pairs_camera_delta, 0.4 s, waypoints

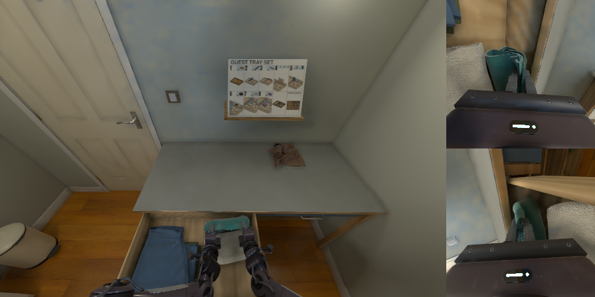R 108 408 789, -10 -24 97, 5 97 24, 11. L -59 418 778, -3 -23 97, -4 -97 -23, 13. Base. Head 0 43. Camera 1618, 0 -73 -68

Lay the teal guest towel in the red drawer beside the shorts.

R: position x=+3 y=+72 z=-13 rotation rx=-15.9 ry=+1.3 rz=-0.7 grip=-5 | L: position x=+2 y=+72 z=-14 rotation rx=-15.9 ry=+0.9 rz=-0.9 grip=-6 | base forward=+0 left=+0 turn_left=+0.0
